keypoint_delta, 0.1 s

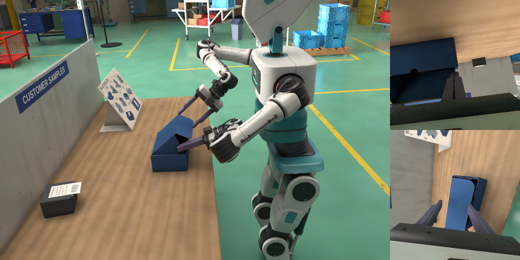R -72 625 1429, -75 66 0, 66 75 -1, 80. L -106 706 1305, -95 32 1, -1 0 -100, 2. Base. Camera 820, -3 43 90, 100 6 0

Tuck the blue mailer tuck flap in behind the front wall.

R498500501498499500505505500 L500500500500498504500498495 B500500500
